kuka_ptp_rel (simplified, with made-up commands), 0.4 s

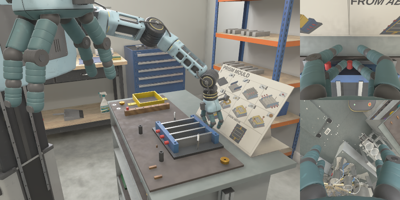R joints -43 132 60 104 -59 90 139, 428 -195 456, 0 0 -100, 0 100 0, 112, tips 19 -66 131, 19 66 131, -19 66 131, -19 -66 131. L joints 73 58 -117 57 -81 45 -44, 474 532 49, 9 9 -99, 71 -70 0, 29, tips 18 22 131, 19 -23 131, -19 -13 129, -19 12 129. Torso joints 889. Base. Camera 658 -402 539, -44 82 -37, 89 46 -3

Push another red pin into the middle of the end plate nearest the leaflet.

R: PTP_REL {A1 0.03, A2 -0.06, A3 -0.01, A4 0.05, A5 -0.01, A6 0.01, A7 0.00}
L: PTP_REL {A1 -0.79, A2 -0.80, A3 1.02, A4 -2.15, A5 2.67, A6 1.89, A7 -2.71}
L: GRIP(29.0)
